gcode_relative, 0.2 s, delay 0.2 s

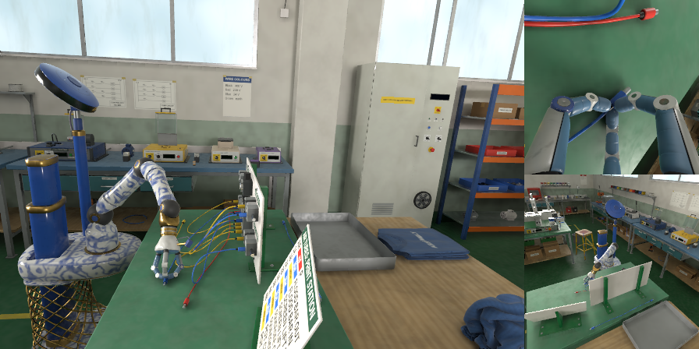R 429 -483 6, 1 -58 -82, -86 -42 29, 7, tips 0 -10 133, 12 7 130, -9 6 133. Base. Camera 594 -1508 647, 15 96 -24, 99 -14 4

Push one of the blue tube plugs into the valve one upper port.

G91 G1 X10.3 Y20.9 Z30.0 A2.4 B0.4 C8.0 S0.0
